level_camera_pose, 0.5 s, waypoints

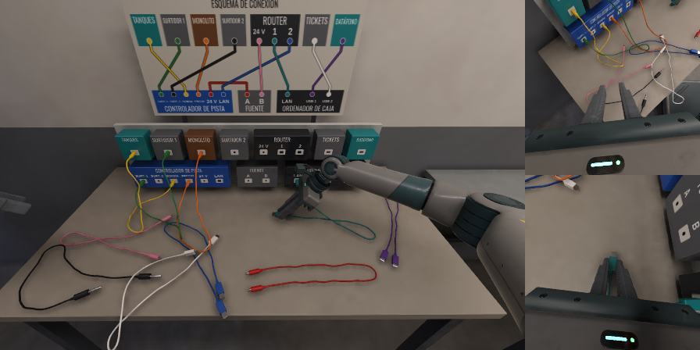R 69 573 555, -57 82 7, 13 0 99, 16. L -550 344 359, 32 82 47, 82 0 -57, 30. Base. Head 0 36. Camera 590, 0 59 81, 100 0 0
R517643389443582507513500599016 L362586340532582547582500443030 B500500500 E500500

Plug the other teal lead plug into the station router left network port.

R520622395456582536564500577000 L362586340532582547583500444030
